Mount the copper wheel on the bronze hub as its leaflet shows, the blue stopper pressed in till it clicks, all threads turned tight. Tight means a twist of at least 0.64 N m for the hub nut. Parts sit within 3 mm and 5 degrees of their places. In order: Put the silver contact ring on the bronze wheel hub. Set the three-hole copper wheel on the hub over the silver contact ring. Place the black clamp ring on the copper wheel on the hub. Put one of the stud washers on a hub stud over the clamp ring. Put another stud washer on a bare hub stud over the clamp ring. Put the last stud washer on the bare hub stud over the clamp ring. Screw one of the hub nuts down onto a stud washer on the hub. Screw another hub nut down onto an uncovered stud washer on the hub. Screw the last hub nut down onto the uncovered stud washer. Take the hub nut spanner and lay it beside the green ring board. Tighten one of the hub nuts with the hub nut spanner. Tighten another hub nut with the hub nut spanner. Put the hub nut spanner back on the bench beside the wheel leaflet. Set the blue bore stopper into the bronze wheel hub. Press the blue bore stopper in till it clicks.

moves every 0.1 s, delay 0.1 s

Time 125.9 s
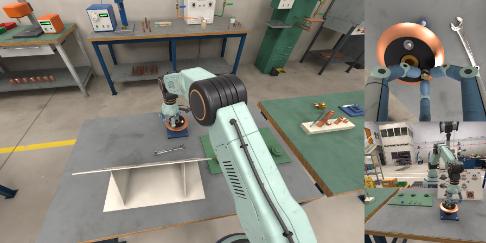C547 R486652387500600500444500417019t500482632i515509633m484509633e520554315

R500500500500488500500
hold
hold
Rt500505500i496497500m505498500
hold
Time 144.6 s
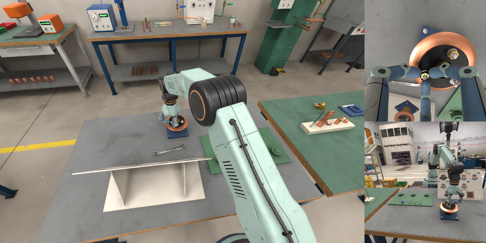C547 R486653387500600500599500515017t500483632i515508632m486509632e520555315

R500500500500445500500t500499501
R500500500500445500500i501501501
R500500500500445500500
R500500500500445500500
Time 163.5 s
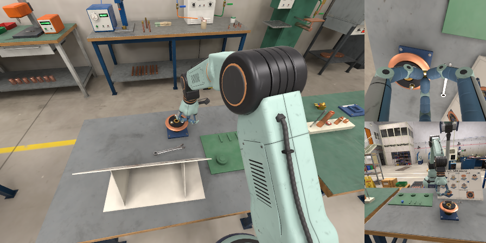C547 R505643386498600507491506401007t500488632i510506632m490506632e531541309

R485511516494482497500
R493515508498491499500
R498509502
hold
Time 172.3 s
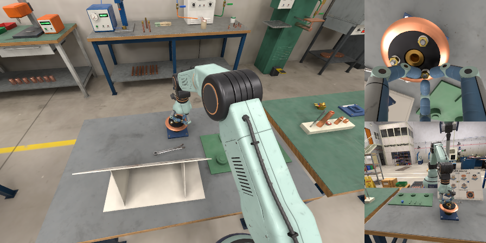C547 R501651390500600500595500532018t500483632i515509632m485508632e527552316

R500500500500442499500
R500501500500443500500
R500501500500443500500
R500500500500443500500
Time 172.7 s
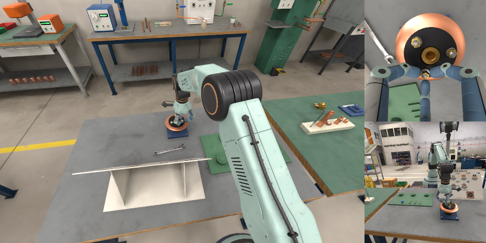C547 R501652390500600500536500593019t500482633i515509632m484509633e527552316

R500500500500443500500
R500500500500442500500
R500501500500442499500
R500501500500443499500
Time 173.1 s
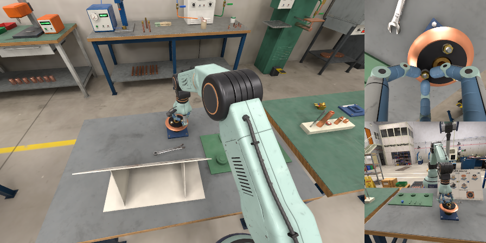C547 R501652390499600500452499588019t500482633i515509632m484509633e527552316

R500500500500442499500
R500500500500442500500
R500501500500442500500
R500501500500443499500
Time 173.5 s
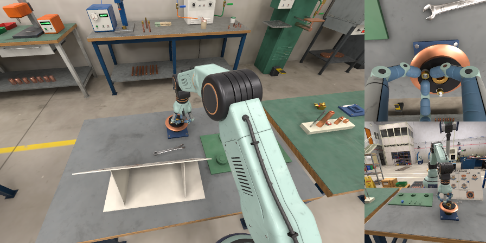C547 R501652390499600500402499519019t500482633i515509632m484509633e527552316

R500500500500443499500
R500500500500443499500
R500500500500443500500
R500501500500446500500
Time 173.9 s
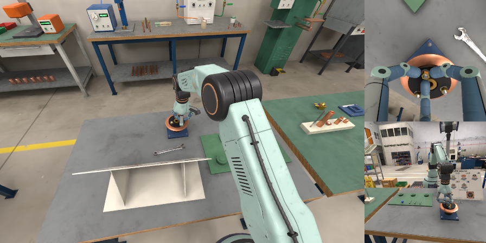C547 R501652390500600500421500438019t500482633i515509632m484509633e527552316

R500501500500466500500
R500500500500488500500
hold
hold
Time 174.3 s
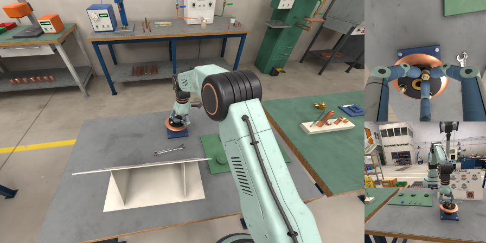C547 R501652390500600500453500412019t500482633i515509632m484509633e527552316

Rt500505500i496498500m504497500
hold
Rt500505500i496498500m504497500
Rt500505500i496497500m505498500
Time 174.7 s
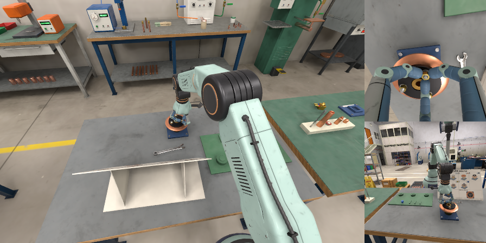C547 R501652390500600500453500412011t500487633i512507633m488507633e527552316

Rt500500499i500499500m501500500
Rt500502498i496498497m504498497
Rt500504496i493496494m507496494
Rt500506495i491495493m509494492
R500500500500504500500t500506496m508495494
R500500500500524500500t500505497i492496495
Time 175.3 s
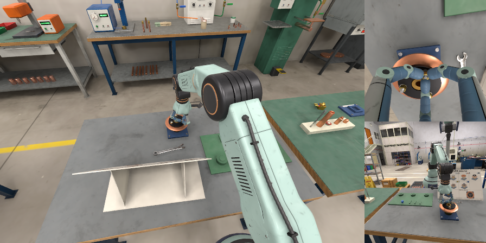C547 R501652390500600500452500412008t500488632i511506632m489506632e527552316

R500500500500546500500
R500500500500556500500
R500500500500557500500
R500500500500558500500
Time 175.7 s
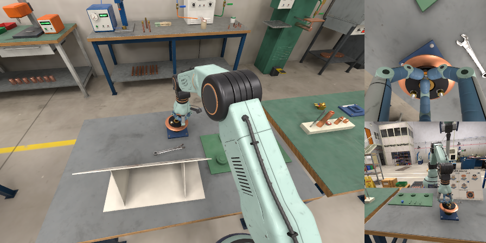C547 R501652390500600500408500461008t500488632i511507632m489506632e527552316

R500500501500558501500
R500500501500558501500
R500500500500558500500
R500500500500557500500
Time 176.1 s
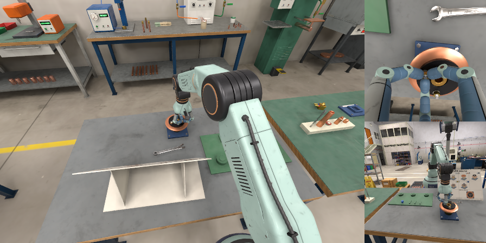C547 R501652390500600500411500546008t500488632i511506632m489506632e527552316

R500500501500558501500
R500500501500558501500
R500500501500558500500
R500500501500558500500
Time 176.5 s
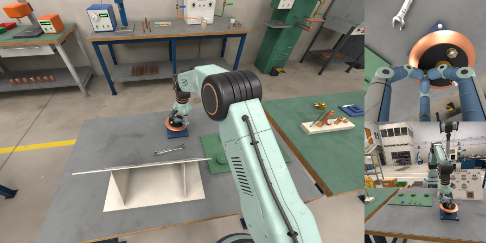C547 R501652390500600500479500598008t500488632i511506632m489505632e527552316

R500500501500558500500
R500500500500558501500
R500500500500557501500
R500500501500558500500
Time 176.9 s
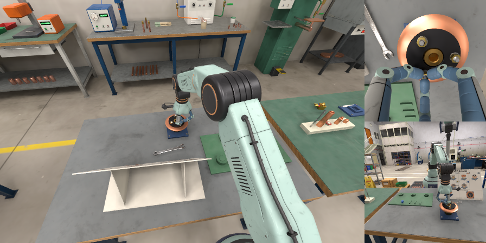C547 R501652390499600500561500579008t500488632i510506632m489505632e527552316

R500500501500557500500
R500500500500557500500
R500500500500558500500i494495495m508497495
R500500500500558500500
